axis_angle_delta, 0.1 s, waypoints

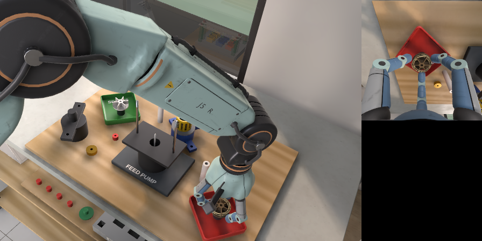R 380 -368 64, 1 -1 -100, 61 79 0, 46, tips 0 -32 146, 26 15 146, -26 15 146. Camera -19 -392 689, 67 24 -71, 41 -91 9

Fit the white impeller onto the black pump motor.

position: 0.0 0.0 0.1; rotation: -0.05 0.51 -0.86 0.3; gripper: 4.2; thumb: 0.0 0.3 0.1; index: -0.1 0.0 0.0; middle: 0.1 0.0 0.1
